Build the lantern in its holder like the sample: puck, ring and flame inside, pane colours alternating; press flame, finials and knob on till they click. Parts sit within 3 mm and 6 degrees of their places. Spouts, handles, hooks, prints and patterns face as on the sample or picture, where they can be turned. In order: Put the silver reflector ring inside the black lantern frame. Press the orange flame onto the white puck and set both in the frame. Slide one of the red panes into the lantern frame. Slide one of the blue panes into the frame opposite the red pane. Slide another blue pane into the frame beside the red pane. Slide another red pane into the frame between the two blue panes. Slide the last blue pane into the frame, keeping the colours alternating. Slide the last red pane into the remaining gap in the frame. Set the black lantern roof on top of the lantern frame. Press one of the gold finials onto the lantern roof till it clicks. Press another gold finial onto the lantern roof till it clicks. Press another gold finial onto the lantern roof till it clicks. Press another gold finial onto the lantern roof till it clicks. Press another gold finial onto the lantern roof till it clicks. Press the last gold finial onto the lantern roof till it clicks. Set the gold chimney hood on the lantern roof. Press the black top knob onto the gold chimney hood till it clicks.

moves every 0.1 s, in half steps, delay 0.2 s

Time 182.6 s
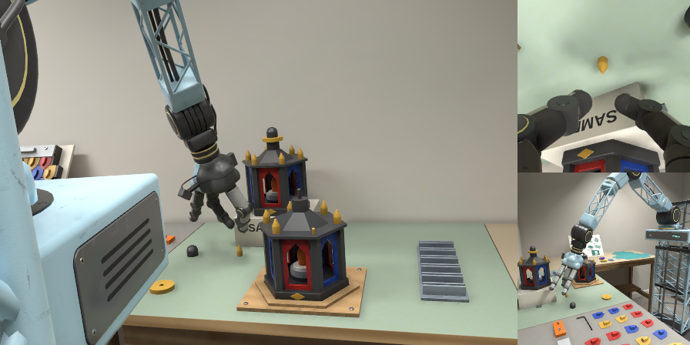C511 R476587528524594523433499574022t500476676i530622660m500521678r470622659e452434434

R501510498
hold
R501500498
hold
R500502500
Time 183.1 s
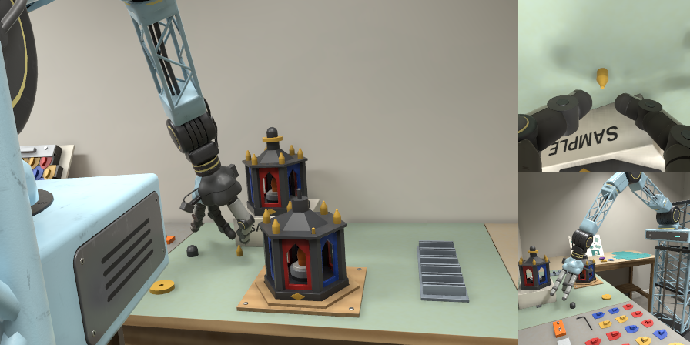C511 R476592528524594525432498573022t500476676i530622660m500521678r470622659e451438437

R502508501500502500500
R502514501
R501524498
R501530498t500501500i500503497m500499500r500502498
R501528498t500505500m500496500
R500518500
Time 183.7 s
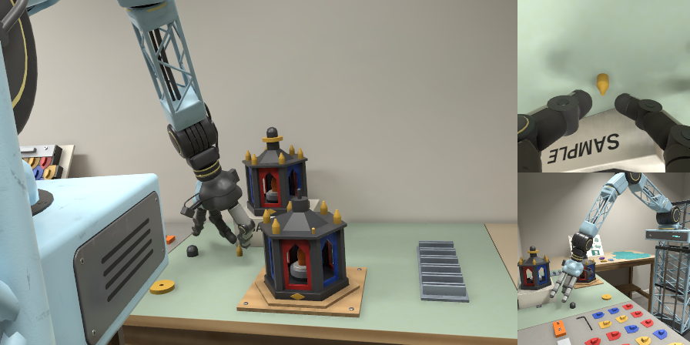C511 R476596527524594524433498574022t500476676i530622660m500521678r470622659e450440438

R498508499t500505500m500496500r500503497
Rt500505500m500496500
R500500500t500505500m500496500
Rt500505500m500496500
Rt500505500m500496500
